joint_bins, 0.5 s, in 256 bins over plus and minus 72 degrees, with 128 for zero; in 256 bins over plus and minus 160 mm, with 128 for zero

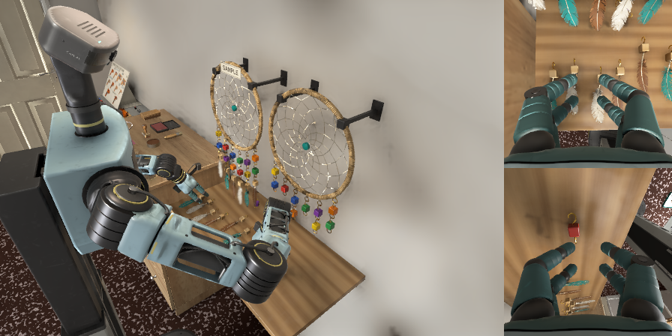R joints 59 33 -87 87 79 -73 -143, 423 -94 74, -18 16 -97, -95 -29 12, 34, tips 19 -25 131, 19 25 131, -19 25 131, -19 -25 131. L joints -38 38 -5 136 3 -65 133, 348 286 98, 53 10 -84, 15 -99 -2, 29, tips 19 23 131, 19 -23 131, -19 -22 131, -19 22 131. Torso joints 866. Base. Camera 100 -715 874, 37 76 -54, 90 -44 -1

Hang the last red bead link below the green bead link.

124 124 126 120 126 133 121 79 128 128 128 128 128 128 128 128 128 128 128 128 128 128 128 128 128 128 128 67 128 128 128 128 128 128 128 128 128 128 128 128 128 128 128 128
